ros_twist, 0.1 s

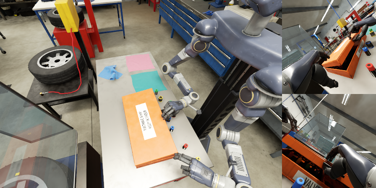R 373 61 116, 79 24 -57, 55 12 82, 21, tips 17 27 122, 22 63 123, 6 63 122, -10 43 56, -22 42 51. L 383 317 122, 39 -45 -81, -55 59 -59, 84, tips 15 1 125, 23 -98 126, 6 -97 126, -10 -40 65, -21 -39 59. Base. Camera 609 396 817, -16 -61 -77, -97 26 -1

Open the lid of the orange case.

right_twist: {linear: {x: 0.016, y: -0.003, z: 0.064}, angular: {x: 0.06, y: 0.07, z: 0.00}}
right_gripper: {position: 0.006}
right_thumb: {thumb_x: -0.005, thumb_y: 0.011, thumb_z: 0.001}
right_index: {index_x: 0.000, index_y: 0.000, index_z: 0.000}
right_middle: {middle_x: 0.000, middle_y: 0.000, middle_z: 0.000}
right_ring: {ring_x: 0.000, ring_y: 0.000, ring_z: 0.000}
right_little: {little_x: 0.000, little_y: 0.000, little_z: 0.000}
left_twist: {linear: {x: -0.025, y: 0.036, z: 0.011}, angular: {x: 0.13, y: 0.14, z: 0.11}}
left_gripper: {position: 0.074}
left_thumb: {thumb_x: 0.001, thumb_y: -0.097, thumb_z: 0.009}
left_index: {index_x: 0.000, index_y: 0.047, index_z: 0.005}
left_middle: {middle_x: 0.000, middle_y: 0.046, middle_z: 0.000}
left_ring: {ring_x: 0.001, ring_y: -0.008, ring_z: -0.012}
left_little: {little_x: 0.006, little_y: -0.004, little_z: -0.012}
cmd_vel: {linear: {x: 0.000, y: 0.000}, angular: {z: 0.00}}
